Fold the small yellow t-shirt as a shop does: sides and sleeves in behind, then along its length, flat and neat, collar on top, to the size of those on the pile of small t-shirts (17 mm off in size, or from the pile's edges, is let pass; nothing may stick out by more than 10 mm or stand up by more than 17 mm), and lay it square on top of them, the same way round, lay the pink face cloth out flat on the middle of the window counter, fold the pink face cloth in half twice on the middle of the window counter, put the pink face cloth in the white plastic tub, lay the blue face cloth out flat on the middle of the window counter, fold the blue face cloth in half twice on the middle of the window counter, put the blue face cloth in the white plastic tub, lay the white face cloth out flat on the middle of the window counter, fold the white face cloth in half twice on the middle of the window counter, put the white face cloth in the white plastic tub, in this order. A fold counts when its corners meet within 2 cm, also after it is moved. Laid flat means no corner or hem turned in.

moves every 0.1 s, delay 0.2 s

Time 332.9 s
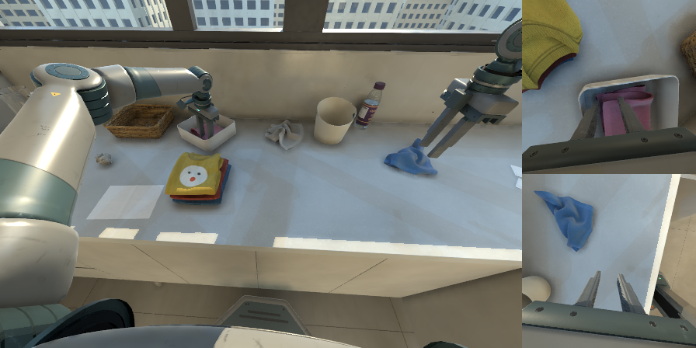C548 R626582347500600500490500401040e659540273 L440622419484598511419481556041e407537340 E506548

L501509499501500501497
L501505499502500502500
L501503498502500503496
L501502498502500503500
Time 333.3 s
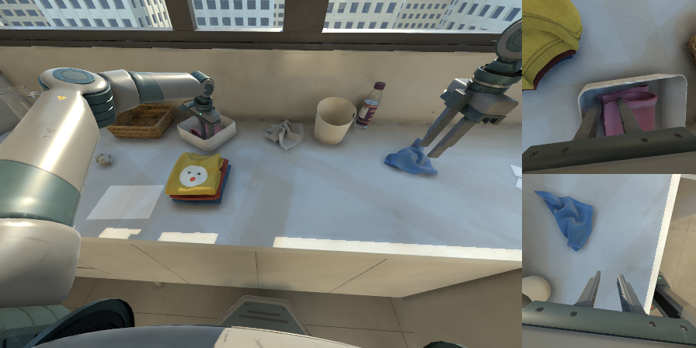C548 R626582347500600500490500401040e659540273 L441625419484598511419481556038e408539340 E506548

L500502499502500503497
L500502499503500503500
L500501499503500504496
L500502498503500504500
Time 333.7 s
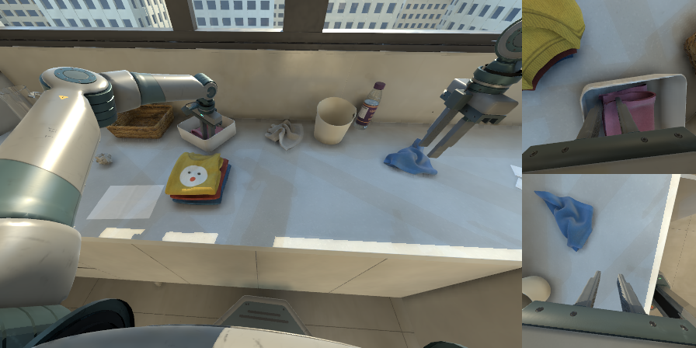C548 R626582347500600500490500401040e659540273 L441626419481597513420477555031e409539341 E506548

L499501499503500504500
L499502499502500503497
L499502499501500502490
hold
